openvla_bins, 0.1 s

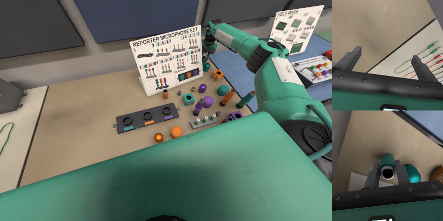R 278 -380 824, 0 50 87, 84 46 -27, 33. L -556 -13 316, 0 51 86, -58 70 -42, 110. Base. Camera 565, 0 -50 -86

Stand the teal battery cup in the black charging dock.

128 124 121 128 128 128 56 128 128 128 128 128 128 255 128 128 128
